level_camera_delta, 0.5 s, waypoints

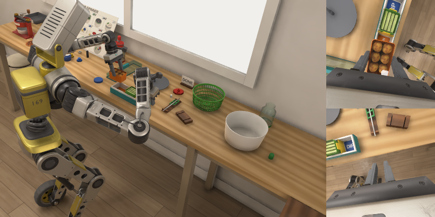R 11 928 1276, 22 93 29, 80 0 -60, 18. L -189 946 1576, 26 95 -17, -55 0 -84, 58. Base. Camera 1081, 5 60 80, 100 -8 0

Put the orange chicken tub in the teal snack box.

R500500500 L508506489500509499496 B500500500
